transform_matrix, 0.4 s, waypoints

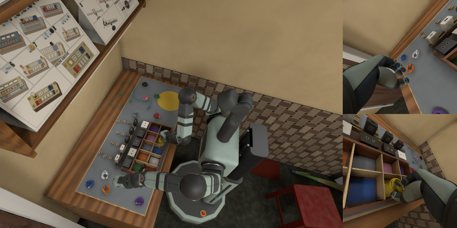R 358 -50 77, 0 2 -100, 65 -76 -1, 7, tips 13 25 104, 13 52 106, 6 37 56, -8 36 49. L 502 291 159, 0 -1 -100, -100 0 0, 15, tips 12 -25 104, 20 -53 105, 5 -53 105, -8 -34 55. Base. Camera 292 559 1224, 4 -59 -81, -97 -21 10
right matrix: 0.757 0.653 0.003 0.358 0.653 -0.757 0.018 -0.050 0.014 -0.012 -1.000 0.077; gripper: 0.007; thumb: 0.013 0.025 0.104; index: 0.013 0.052 0.106; middle: 0.006 0.037 0.056; ring: -0.008 0.036 0.049
left matrix: -0.004 -1.000 0.003 0.502 -1.000 0.004 -0.005 0.291 0.005 -0.003 -1.000 0.159; gripper: 0.015; thumb: 0.012 -0.025 0.104; index: 0.020 -0.053 0.105; middle: 0.005 -0.053 0.105; ring: -0.008 -0.034 0.055
base: 0.000 0.000 0.000

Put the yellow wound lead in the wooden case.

right matrix: 0.757 0.653 0.003 0.359 0.653 -0.757 0.018 -0.052 0.014 -0.012 -1.000 0.071; gripper: 0.000; thumb: 0.013 0.030 0.103; index: 0.013 0.046 0.104
left matrix: -0.004 -1.000 0.005 0.502 -1.000 0.004 -0.005 0.291 0.005 -0.005 -1.000 0.159; middle: 0.005 -0.054 0.105
